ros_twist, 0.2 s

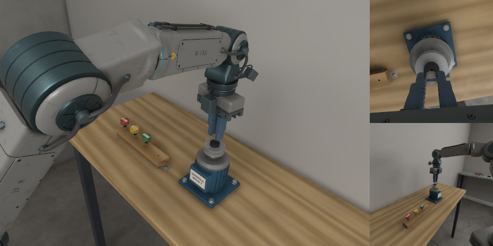R 286 -497 1046, 1 -2 -100, -89 -46 0, 16. Base. Camera -243 -315 1437, 82 -16 -55, -15 -99 5

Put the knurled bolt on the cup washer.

twist: {linear: {x: 0.000, y: 0.002, z: -0.034}, angular: {x: 0.01, y: -0.02, z: -0.11}}
gripper: {position: 0.000}
cmd_vel: {linear: {x: 0.000, y: 0.000}, angular: {z: 0.00}}
